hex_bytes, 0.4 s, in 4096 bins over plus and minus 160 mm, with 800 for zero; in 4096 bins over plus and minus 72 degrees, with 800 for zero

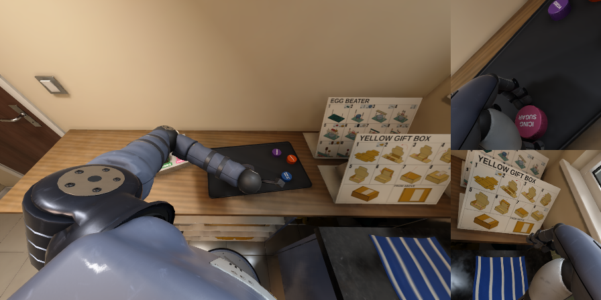R 499 264 -13, 0 100 0, 55 0 83, 96, tips 15 -12 123, 21 106 124, 4 106 125, -13 107 122, -28 104 102. L 97 610 320, 0 100 0, -9 0 -100, 54, tips 15 -12 125, 24 -81 125, 6 -81 125, -10 -40 66, -21 -39 60. Base. Head 34 50. Camera 634, 0 77 64, 100 0 0

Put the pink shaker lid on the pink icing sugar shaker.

8008008008008008000008008008008008008008008008008008008008008008007FF7FE80D8008008008947F97C6800800842800806846800800800800800800800800800800800800
